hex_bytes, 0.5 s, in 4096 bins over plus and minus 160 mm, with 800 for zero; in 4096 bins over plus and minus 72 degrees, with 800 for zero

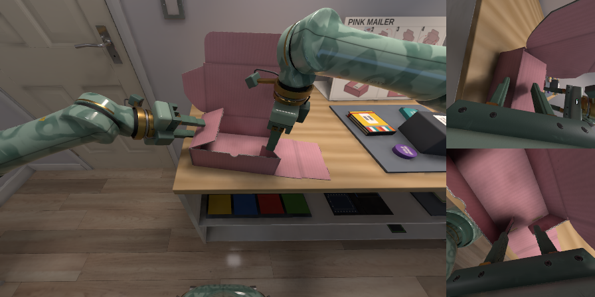R 133 278 283, 0 100 4, 37 -3 93, 53. L -77 273 314, 72 51 47, 61 -79 -7, 45. Base. Head 0 49. Camera 1207, 0 75 66, 100 0 0

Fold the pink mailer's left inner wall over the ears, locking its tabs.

80080080080080080084E7DB82D8B2AB07C8A06993800800800800800
